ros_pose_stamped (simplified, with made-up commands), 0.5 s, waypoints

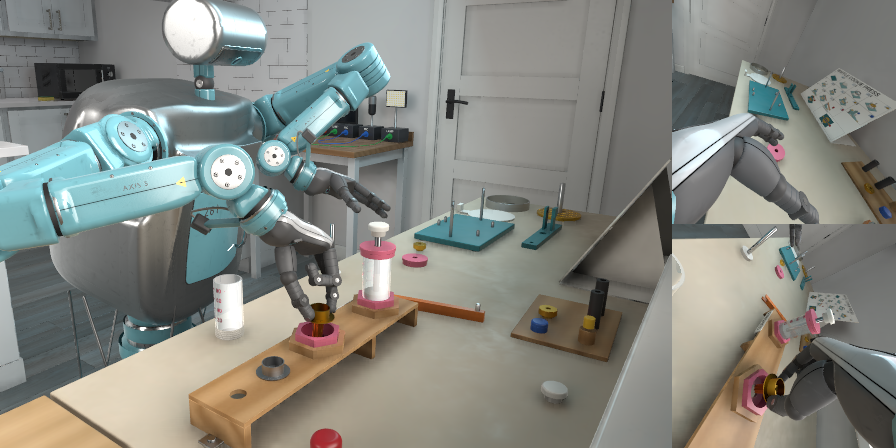R 504 -308 95, 33 -20 -92, 49 87 -1, 12, tips 15 28 124, 16 66 126, 6 44 66. L 464 92 134, 84 -32 -43, -25 -94 22, 96, tips 15 12 123, 21 -106 124, 4 -106 125. Base. Camera 740 -943 400, -31 91 -27, 95 32 2
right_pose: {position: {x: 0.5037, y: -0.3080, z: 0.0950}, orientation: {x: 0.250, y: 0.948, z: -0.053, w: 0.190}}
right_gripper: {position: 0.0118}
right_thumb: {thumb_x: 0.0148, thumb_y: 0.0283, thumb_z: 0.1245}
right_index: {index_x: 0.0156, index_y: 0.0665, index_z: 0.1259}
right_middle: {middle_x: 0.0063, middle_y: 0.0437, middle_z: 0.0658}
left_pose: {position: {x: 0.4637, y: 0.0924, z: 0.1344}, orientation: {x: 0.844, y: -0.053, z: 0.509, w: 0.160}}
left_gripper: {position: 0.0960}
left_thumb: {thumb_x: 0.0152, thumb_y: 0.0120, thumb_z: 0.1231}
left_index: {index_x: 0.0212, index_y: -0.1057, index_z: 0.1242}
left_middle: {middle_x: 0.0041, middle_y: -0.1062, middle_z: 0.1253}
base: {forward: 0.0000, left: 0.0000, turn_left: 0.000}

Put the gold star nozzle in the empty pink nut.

right_pose: {position: {x: 0.5025, y: -0.3092, z: 0.0890}, orientation: {x: 0.252, y: 0.945, z: -0.046, w: 0.206}}
right_gripper: {position: 0.0000}
right_thumb: {thumb_x: 0.0155, thumb_y: 0.0343, thumb_z: 0.1233}
right_index: {index_x: 0.0163, index_y: 0.0598, index_z: 0.1245}
right_middle: {middle_x: 0.0063, middle_y: 0.0437, middle_z: 0.0666}
left_pose: {position: {x: 0.4636, y: 0.0927, z: 0.1346}, orientation: {x: 0.844, y: -0.053, z: 0.509, w: 0.160}}
base: {forward: -0.0001, left: -0.0001, turn_left: 0.000}
